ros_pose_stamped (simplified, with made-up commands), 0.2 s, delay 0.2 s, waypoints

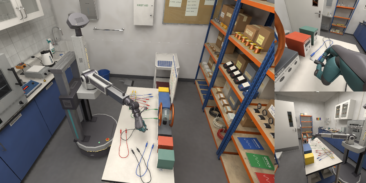R 672 -564 85, 50 -3 -87, -7 -100 0, 0, tips 20 36 104, 20 57 103, 7 32 70, -8 29 64, -17 31 57. Base. Camera 645 -1469 1152, -4 81 -59, 100 6 1
pose: {position: {x: 0.6723, y: -0.5639, z: 0.0849}, orientation: {x: 0.965, y: -0.032, z: 0.258, w: 0.009}}
gripper: {position: 0.0000}
thumb: {thumb_x: 0.0200, thumb_y: 0.0362, thumb_z: 0.1043}
index: {index_x: 0.0200, index_y: 0.0573, index_z: 0.1033}
middle: {middle_x: 0.0071, middle_y: 0.0323, middle_z: 0.0698}
ring: {ring_x: -0.0080, ring_y: 0.0290, ring_z: 0.0643}
little: {little_x: -0.0174, little_y: 0.0306, little_z: 0.0566}
base: {forward: 0.0000, left: 0.0000, turn_left: 0.000}

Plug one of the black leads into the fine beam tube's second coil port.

pose: {position: {x: 0.7041, y: -0.5646, z: 0.0315}, orientation: {x: 0.969, y: -0.028, z: 0.244, w: 0.007}}
gripper: {position: 0.0003}
thumb: {thumb_x: 0.0206, thumb_y: 0.0446, thumb_z: 0.0991}
index: {index_x: 0.0210, index_y: 0.0494, index_z: 0.0983}
middle: {middle_x: 0.0071, middle_y: 0.0322, middle_z: 0.0706}
ring: {ring_x: -0.0084, ring_y: 0.0284, ring_z: 0.0643}
little: {little_x: -0.0165, little_y: 0.0307, little_z: 0.0573}
base: {forward: -0.0001, left: 0.0007, turn_left: 0.000}
